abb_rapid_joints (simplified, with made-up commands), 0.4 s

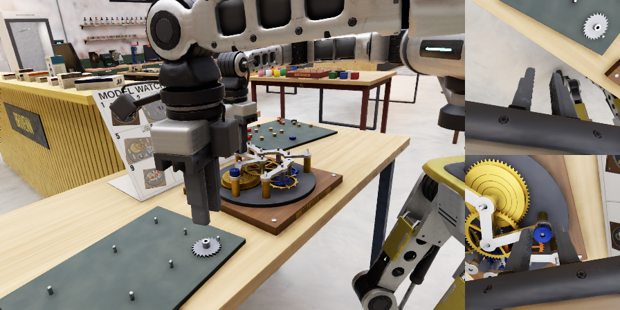R joints 89 34 -91 86 -91 88 -167, 501 -160 97, 0 0 -100, 62 -78 0, 30. L joints 109 37 -112 70 -72 86 5, 548 265 167, 0 0 -100, -40 -92 0, 22. Torso joints 424. Base. Camera 506 600 363, 1 -93 -36, -100 1 -7
T_ROB_R: MoveAbsJ [89.3,34.5,-91.3,86.3,-90.6,88.1,-166.7], v10, fine, tool0;
T_ROB_R: g_MoveTo 30.3;
T_ROB_L: MoveAbsJ [109.0,37.2,-112.3,69.6,-72.2,85.8,5.1], v10, fine, tool0;
T_ROB_L: g_MoveTo 22.2;
Set_torso [424.0];
Set_base [0.0,0.0,0.0];

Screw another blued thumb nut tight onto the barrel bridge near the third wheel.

T_ROB_R: MoveAbsJ [89.3,34.5,-91.3,86.3,-90.6,88.1,-166.5], v10, fine, tool0;
T_ROB_R: g_MoveTo 0.0;
